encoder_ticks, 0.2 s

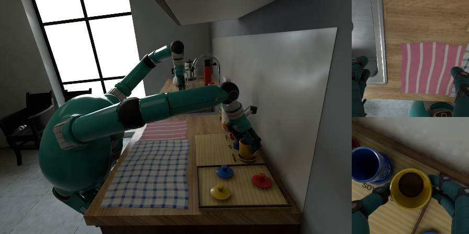R joints 131 52 -102 49 118 -68 83, 744 -208 70, 33 17 -93, 48 -88 1, 51, tips 0 -34 145, 12 33 146, -12 34 147. L joints 152 72 -96 92 -57 100 -39, 489 201 194, 0 0 -100, 0 -100 0, 126, tips 0 75 145, 12 -74 147, -12 -74 147. Torso joints 378. Base. Camera 563 -848 456, -11 92 -37, 99 7 -11
3540,2642,889,2604,3393,1271,2990,51,0,-34,145,12,33,146,-12,34,147,3780,2864,952,3092,1399,3191,1608,126,0,75,145,12,-74,147,-12,-74,147,378,0,0,2048

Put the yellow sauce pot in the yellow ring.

3543,2641,864,2613,3409,1290,2990,35,0,-24,143,12,26,145,-12,25,146,3779,2864,952,3093,1399,3190,1608,126,0,75,145,12,-74,147,-12,-74,147,378,0,0,2048
